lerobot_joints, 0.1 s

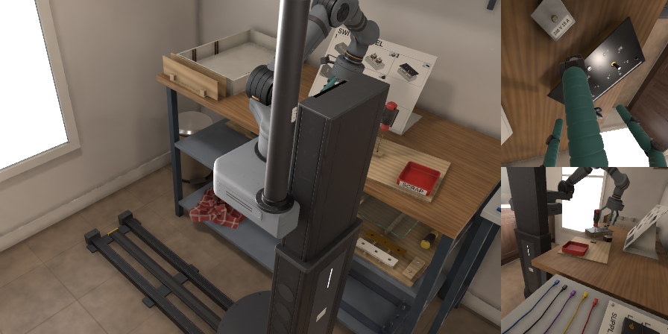R joints 31 62 45 84 -12 77 6, 218 -445 944, 16 23 -96, -81 59 0, 128. Torso joints 790. Base. Camera -543 791 1745, 54 -59 -60, -72 -70 5
{"j1.pos": 31.3, "j2.pos": 61.9, "j3.pos": 44.8, "j4.pos": 84.0, "j5.pos": -12.3, "j6.pos": 77.1, "j7.pos": 6.2, "grip.pos": 100, "t1.pos": 789.6, "forward.pos": 0.0, "left.pos": 0.0, "turn_left.pos": 0.0}

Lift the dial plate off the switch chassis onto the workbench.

{"j1.pos": 31.1, "j2.pos": 62.4, "j3.pos": 44.5, "j4.pos": 84.3, "j5.pos": -11.9, "j6.pos": 76.5, "j7.pos": 5.7, "grip.pos": 100, "t1.pos": 789.7, "forward.pos": 0.2, "left.pos": 0.0, "turn_left.pos": 0.0}
